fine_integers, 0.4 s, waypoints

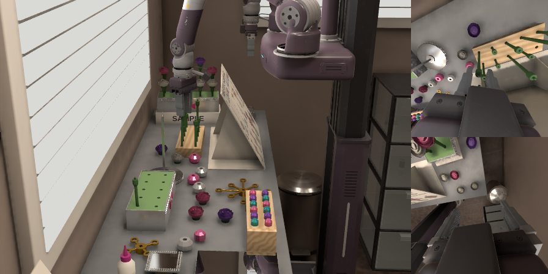R 174 -529 272, 0 0 -100, 0 -100 0, 94. L 411 -19 167, -1 1 -100, -50 -87 0, 32. Base. Camera 236 1750 741, 5 -93 -35, -100 -6 0
17394,-52913,27207,-31396,-2,32,9400,41056,-1935,16708,-30306,8148,152,3235,0,0,0

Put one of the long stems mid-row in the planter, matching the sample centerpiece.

17380,-52843,27239,-31399,-4,21,9400,41057,-1948,16233,-30314,8151,105,3235,26,-47,0
